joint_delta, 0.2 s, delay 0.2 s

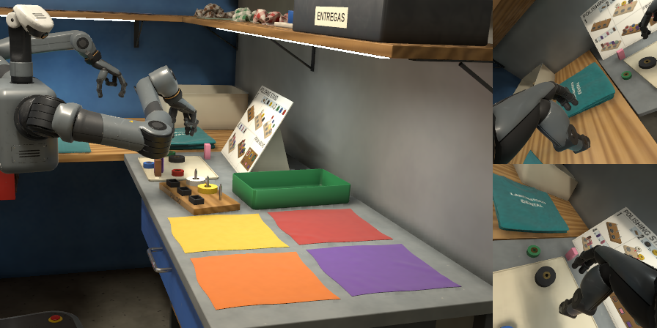R joints 69 37 -51 110 53 -87 53, 572 40 119, -1 0 -100, 91 42 -1, 69, tips 17 4 124, 27 90 125, 6 90 124, -13 40 66. L joints 82 135 -71 118 -68 61 -172, 421 398 208, 1 0 -100, -100 -5 -1, 65, tips 17 -6 124, 27 -87 124, 6 -88 124, -13 -40 67. Torso joints 481. Base. Camera -193 -1966 549, 44 86 -24, 89 -44 5

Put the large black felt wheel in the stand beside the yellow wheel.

R511415439421439540526501t500500500i500500500m500500500r500500499 L500500501500500501501499t500500500i500500500m500500500r500500500
